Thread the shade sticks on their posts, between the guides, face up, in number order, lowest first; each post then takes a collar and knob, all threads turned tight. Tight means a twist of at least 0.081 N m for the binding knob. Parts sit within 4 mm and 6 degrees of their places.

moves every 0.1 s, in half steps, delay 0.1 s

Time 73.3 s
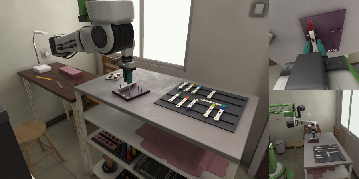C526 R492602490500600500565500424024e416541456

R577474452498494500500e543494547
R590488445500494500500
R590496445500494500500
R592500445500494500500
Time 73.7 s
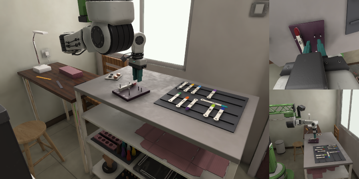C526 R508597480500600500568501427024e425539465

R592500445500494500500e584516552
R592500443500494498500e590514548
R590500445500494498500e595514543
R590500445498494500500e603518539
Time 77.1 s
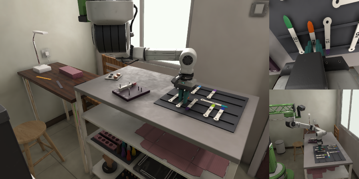C526 R564614446500600500577500437015e489556481

R490450505
R481438511
R458438525500502500500
R435450539500504502500e427464511
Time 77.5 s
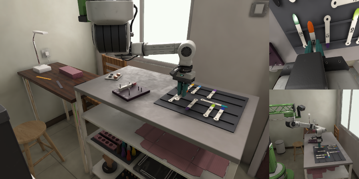C526 R561603448501600500577500436015e487552483

R419470548500506502500e404472503
R413488550500506500500e391480492
R411498552500506500500
R409498553500506502500
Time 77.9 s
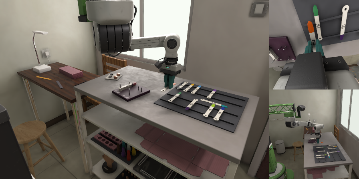C526 R544597458501600500575500433015e468546483

R411500552500506502500
R411500552500506500500
R411500552500506500500e405478459
R411498552500506500500
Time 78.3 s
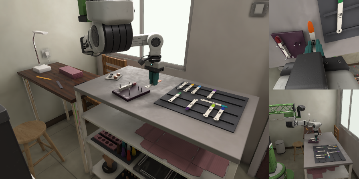C526 R525597469500600500571499430015e445544476

R412498554500506502500
R411500552500506502500
R411502552500506500500
R413502552500506500500e438484450
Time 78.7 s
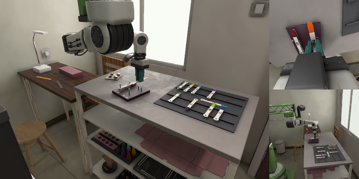C526 R506597481500600500568500427015e427540467

R425504543e453484459
R442506534502504502500
R464510523
R481514511500502500500
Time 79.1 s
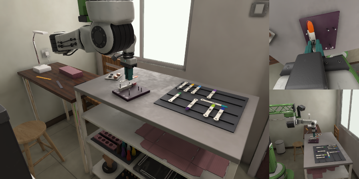C526 R492599490500600500566500424015e417538457

R492512505
R498508502
R500504500
hold
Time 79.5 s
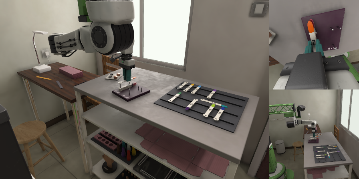C526 R490601491500600500565500424015e415539456

hold
R500502500
R500504500
R500506500
R500508498
